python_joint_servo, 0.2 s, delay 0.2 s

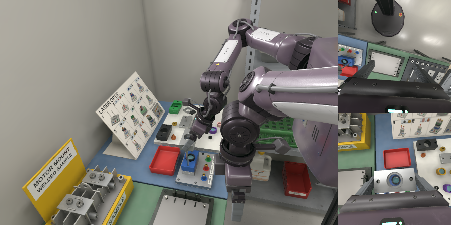R joints 98 59 -115 128 -65 -37 -16, 455 -229 162, 49 -9 -87, -17 -99 0, 104. L joints 151 34 -129 139 -54 32 -172, 323 130 303, 0 0 -100, 0 100 0, 110. Torso joints 827. Base. Camera 387 491 782, 15 -82 -56, -99 -12 -9
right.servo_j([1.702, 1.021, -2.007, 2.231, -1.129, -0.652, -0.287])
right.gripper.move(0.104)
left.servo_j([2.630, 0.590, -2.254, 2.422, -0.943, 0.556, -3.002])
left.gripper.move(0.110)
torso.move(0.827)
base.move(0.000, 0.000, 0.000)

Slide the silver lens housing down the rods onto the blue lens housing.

right.servo_j([1.574, 0.987, -2.098, 2.131, -0.894, -0.762, -0.435])
right.gripper.move(0.094)
left.servo_j([2.624, 0.587, -2.257, 2.422, -0.940, 0.548, -3.003])
torso.move(0.829)
